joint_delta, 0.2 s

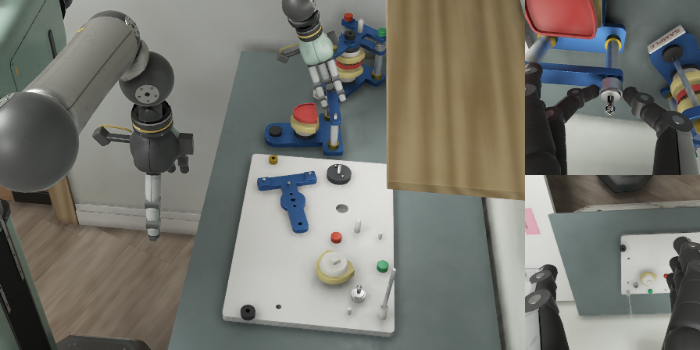R joints 131 37 -104 139 -72 30 103, 350 -133 379, 0 0 -100, 0 100 0, 126, tips 0 -75 145, 23 74 147, 0 74 147, -23 74 147. L joints 76 66 -93 76 -52 -7 15, 622 525 134, 36 4 -93, -12 99 0, 25, tips 0 21 144, 23 -82 144, 0 -22 146, -23 -87 141. Torso joints 895. Base. Camera 585 -939 1223, -6 72 -70, 100 9 0

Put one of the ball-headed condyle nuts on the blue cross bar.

L500500500500500500500512t500507500i500491495m500493499r500494495 B500500500
